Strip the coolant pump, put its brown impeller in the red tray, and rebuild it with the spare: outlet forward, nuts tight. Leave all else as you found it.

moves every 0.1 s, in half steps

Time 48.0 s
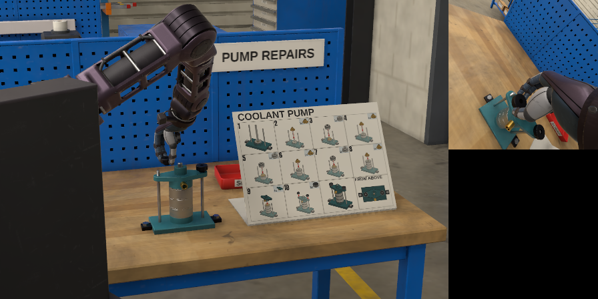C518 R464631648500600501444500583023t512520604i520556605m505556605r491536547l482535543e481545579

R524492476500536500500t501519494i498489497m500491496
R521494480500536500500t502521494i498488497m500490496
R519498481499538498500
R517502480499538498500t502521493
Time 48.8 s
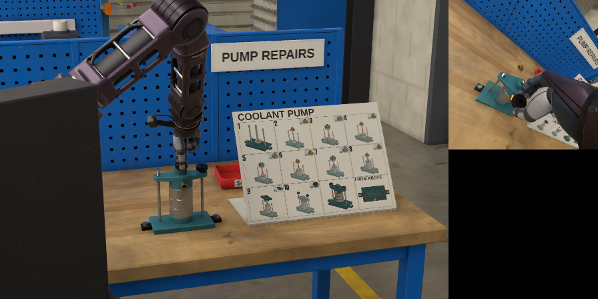C518 R473633640500600501496499600022t512521604i520556605m506555605r491536547l482535543e477537574

R512524485500538500500
R512526485500540500500t502515496
R511530487499540498500m500494498e496510527
R510534488499538498500e496514531
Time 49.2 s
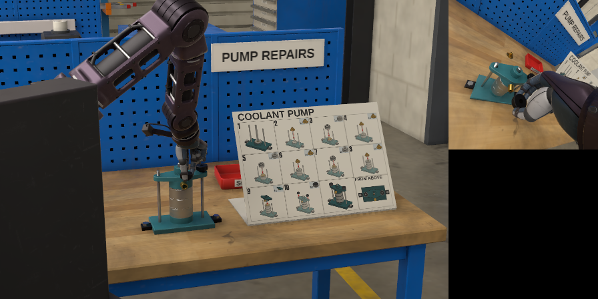C518 R477638637500600500524500597023t512520605i520556605m505556605r491536547l482535543e477539577

R508536489500536500500e501522531
R506536490500534500500t501516495i499491497m500493497
R507536492499534498500t501517495
R505536493499536498500i498490497m500492497
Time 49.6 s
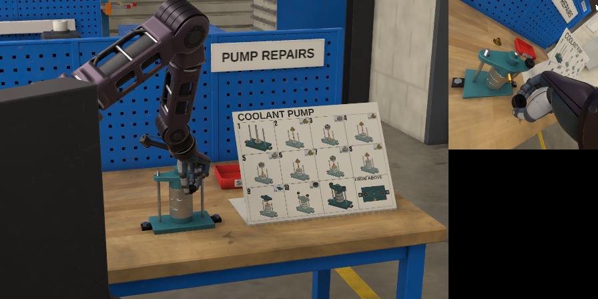C518 R479646635500600500548500588022t512521604i520556605m505555605r491536547l482535543e477544583

R505536493500536500500t502521494i498489497m500491497
R505536493500536500500t503522493m500490496
R503534494500534500500
R503532494500532500500
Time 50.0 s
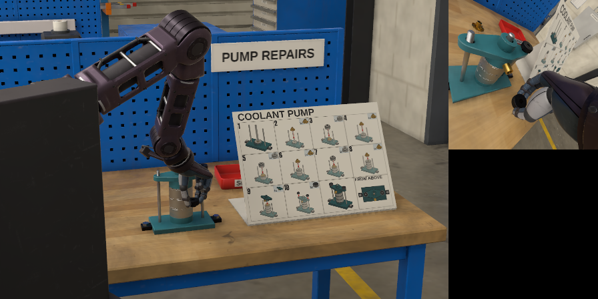C518 R480654633500600500569500573022t512521604i520556605m506555605r491536547l482535543e478550589

R503532494500528500500
R503534494499526498500t502520494
R504540495501528497500t502519495i499489497m499491497
R503546494502530499500t502518495i499490497m499492497
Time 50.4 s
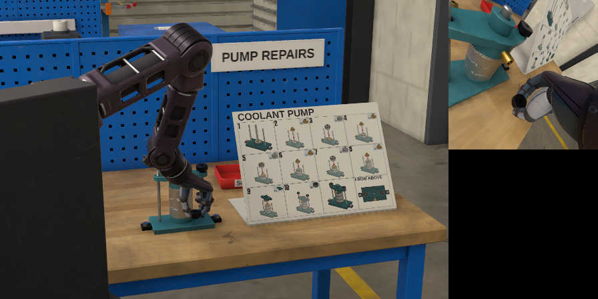C518 R481662632500600500582500557022t512521604i520556605m506555605r491536547l482535543e479558594

R502540495500524500500t502516495i499491497m499493497
R501530497500518500500t502515496i498493498
R499530498t501514497m500494498
R499536498t502518495i498490497m500492497
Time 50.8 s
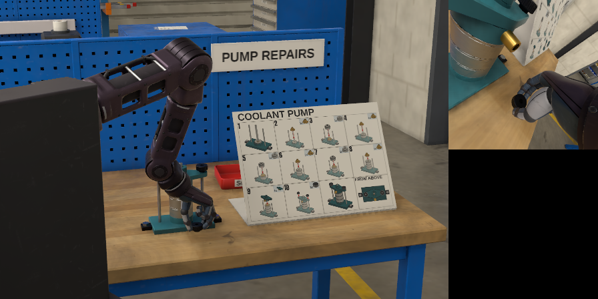C518 R482669632500600500589500545023t512520604i519556605m505555604r491536547l482535543e478565598

R497534499t502522494i499489497m500491497
R497524499t502522493m500491496
R497512499
R499504498t502520494
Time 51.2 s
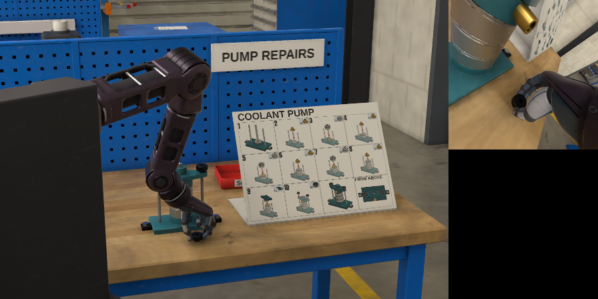C518 R482675632500600500589500546022t512521604i520556605m506555605r491536547l482535543e478570600

hold
R499500498t501518495i498490497m499492497
Rt501517495m499493497
Rt501516496i499491498
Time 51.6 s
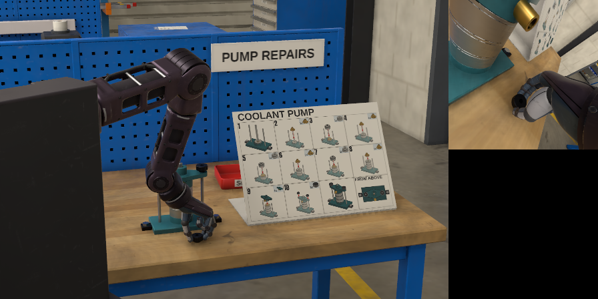C518 R482675632500600500589500546022t512521604i519556605m505555604r491536547l482535543e478570600

R498498501m500493498
hold
hold
Rt502514496i499492497m500494497
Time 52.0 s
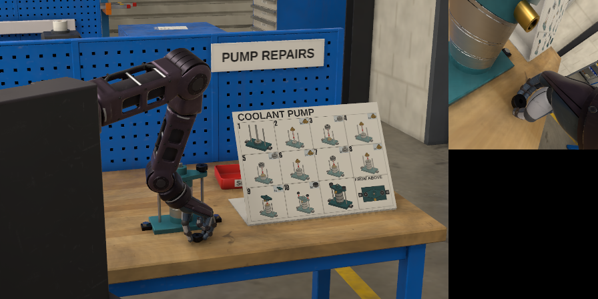C518 R482675632500600500589500546023t511520605i520556605m506556605r491536547l482535543e478570600

Rt501512497i499494498m500495498
R496498500t501511497i499495498m500496498
Rt502514496i498493498m500494498
Rt502521494i498489497m499491497
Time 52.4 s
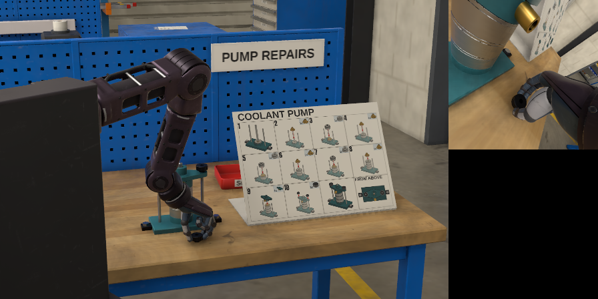C518 R482675632500600500589500546023t512520604i520556605m506556605r491536547l482535543e478570601

Rt503522493m499490496
Ri499488496
hold
Rt501511497i499494498m500495498
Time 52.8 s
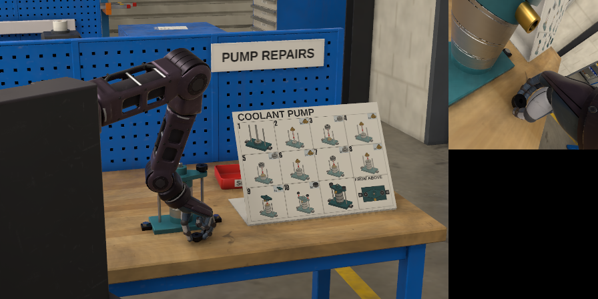C518 R482675632500600500589500546022t512521604i520556605m505555604r491536547l482535543e478570601

Rt499500500i499500500m500500501
Rt500498500i499502500m500502500
Rt500497500i500504500m500504500
hold
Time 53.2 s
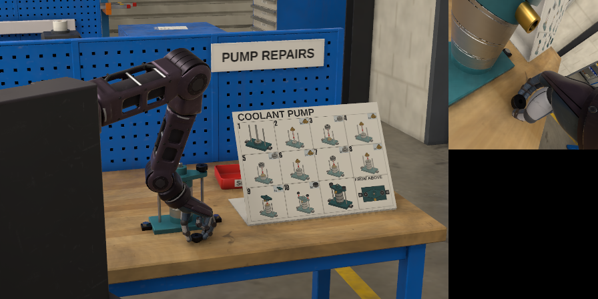C518 R482675632500600500589500546027t511518604i519558605m505557605r491536547l482535543e478570601

hold
Ri500501500m500502500r500500501l500499502
R497500499t501500500i500501500r500498505l500499504
R497494499t501496500i500505500m500506500r500499504
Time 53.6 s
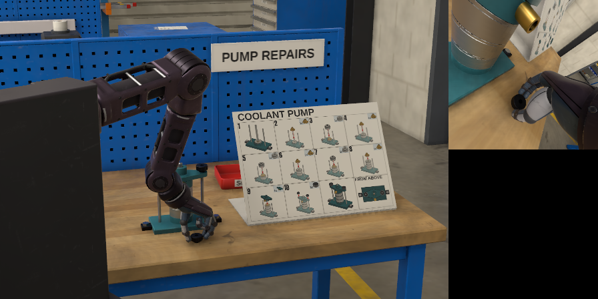C518 R482675632500600500589500546031t512517604i519561605m505561605r491535550l482534546e478570601

R497482499
R499464498r501498503l500500501
R497446499r501498503l500500501
R498438501500504500500
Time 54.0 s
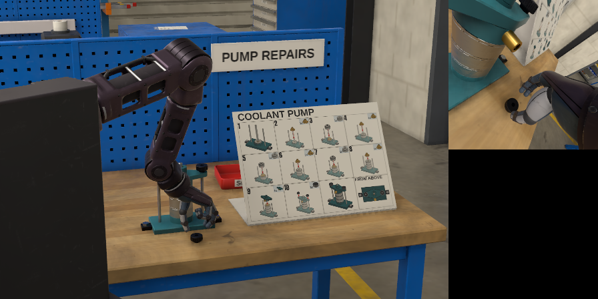C518 R482667632500600501589500545039t512513604i519565605m505566605r492533553l481534547e478564598

R498442501500510500500r500501502l501499503
R497448504500516500500
R498450505500520500500
R499448507498524501500
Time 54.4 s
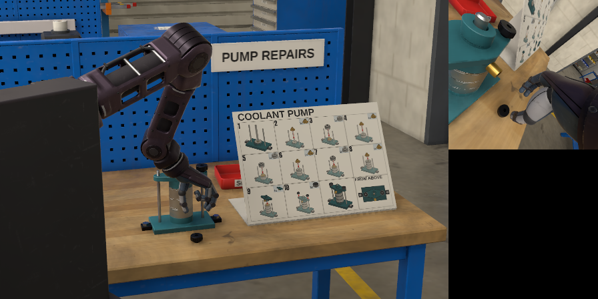C518 R482656633500600501594500534040t512513604i519565605m505566605r492534555l482533550e478556593

R499442507500528500500
R498438510500530500500
R499442514500532500500
R500444521500534500500
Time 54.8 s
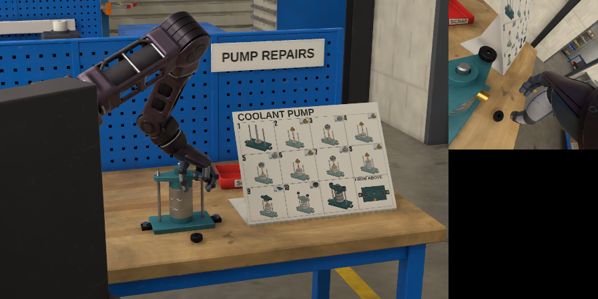C518 R482644635500600501599500512040t512513604i519565605m505566605r492534555l482533550e478551590

R500446530500536500500e483486511
R502452538500538500500e471486527
R500458547499538498500e462490540
R500464556500538500500e460502548
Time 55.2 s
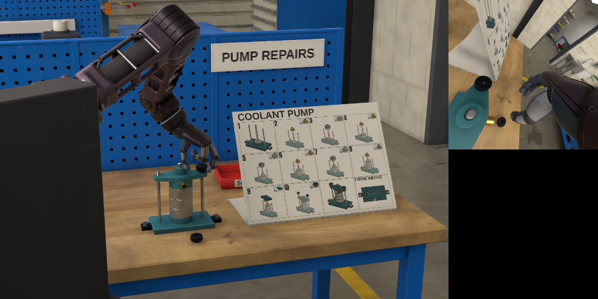C518 R483635643500600500599500488040t512513604i519565605m505566605r492534555l482533550e472548595

R502470564500538500500e460514553
R503478566500536500500e462526556
R501484563500532500500e465534553
R501488549502524499500e471532543
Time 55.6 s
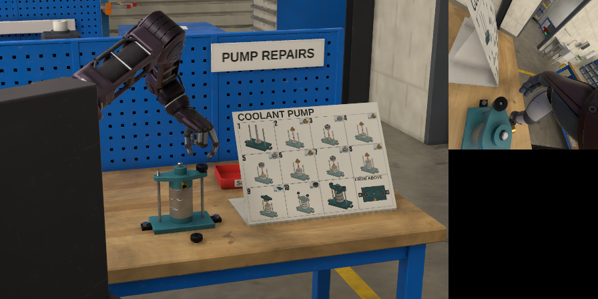C518 R484630657500600499592500461040t512513604i519565605m505566605r492534555l482533550e465552606

R502492533502516499500e476524531
R500494518502510499500e480512522
R499496507e484504513
R499498503e489500508
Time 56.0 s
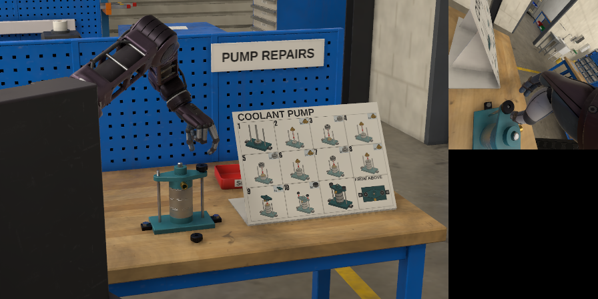C518 R484629661500600500589500455040t512513604i519565605m505566605r492534555l482533550e460554611

Re491498505
hold
Re491498505
hold
